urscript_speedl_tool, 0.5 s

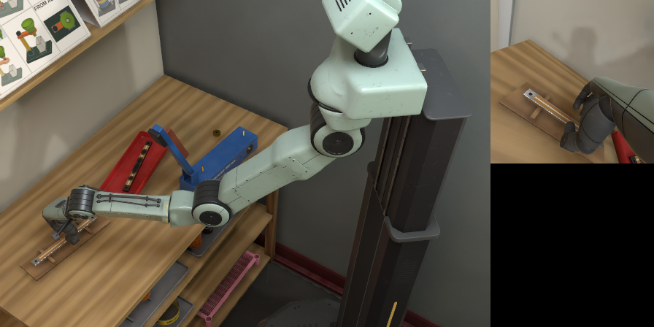R -533 1486 1118, -1 100 1, -77 -2 64, 19, tips 22 30 129, 23 83 130, 8 52 89, -13 49 80. Base. Camera 1531, 0 73 69, 100 0 0

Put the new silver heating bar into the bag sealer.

speedl(in_tool([-0.002, 0.002, 0.041, 0.00, 0.00, 0.02]), a=5)
rq_move(219)
set_thumb([0.000, 0.003, 0.000])
set_index([0.000, -0.004, -0.001])
set_middle([0.000, 0.000, 0.000])
set_ring([0.000, 0.000, 0.000])
set_base([0.000, 0.000, 0.000])
